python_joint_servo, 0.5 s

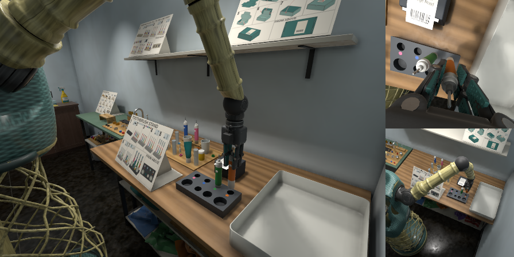R joints 138 40 -20 103 -29 -26 -12, 585 -650 978, 1 0 -100, -7 -100 0, 25. Torso joints 811. Base. Camera 7 -945 1335, 72 62 -32, 65 -76 -2
arm.servo_j([2.414, 0.701, -0.354, 1.789, -0.515, -0.450, -0.202])
arm.gripper.move(0.025)
torso.move(0.811)
base.move(0.000, 0.000, 0.000)

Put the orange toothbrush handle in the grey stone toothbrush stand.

arm.servo_j([2.415, 0.701, -0.361, 1.795, -0.516, -0.445, -0.203])
arm.gripper.move(0.000)
base.move(0.000, 0.000, -0.001)
